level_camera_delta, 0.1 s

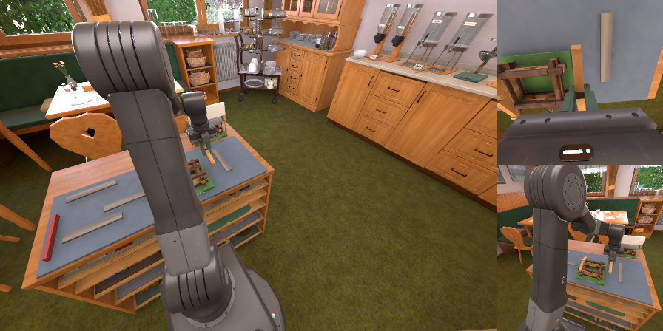R -188 497 600, 0 100 1, 85 -1 53, 15. Base. Camera 1402, 0 70 72, 100 0 0

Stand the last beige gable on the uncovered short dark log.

R468500465499500500494 B500500500
